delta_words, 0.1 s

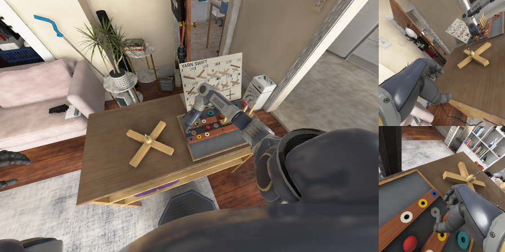R 24 624 394, 8 99 -9, -78 1 -62, 25, tips 16 19 106, 16 75 108, 6 43 75, -10 40 66, -22 39 59. L -558 425 107, 21 91 35, -48 41 -78, 56, tips 15 -11 125, 21 -82 126, 4 -82 125, -13 -83 122, -27 -84 109. Base. Head -19 56. Camera 670, 0 83 56, 100 0 0

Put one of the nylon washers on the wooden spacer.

R right 2 down 7 tipaway 0 open 1t500500500i500500500m500500500r500500500l500500500 Lt500500500i500500500r500500500l500500500 B500500500 E500500
